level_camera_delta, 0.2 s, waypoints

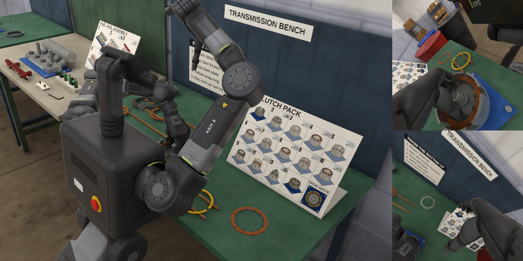R 45 441 1095, 0 100 -1, 72 1 69, 96, tips 15 -12 123, 21 106 124, 4 106 125, -13 107 122, -28 104 102. L -65 778 1052, 1 100 -6, -52 6 85, 46, tips 2 3 124, 17 -77 127, 5 -40 64, -9 -38 59, -21 -38 54. Base. Camera 1713, 1 55 84, 100 -2 0

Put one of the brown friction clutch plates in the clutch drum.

R500500500500500500500 L500507500500500500538t497525489i500475498m500500500r500500500l500500500 B500500500
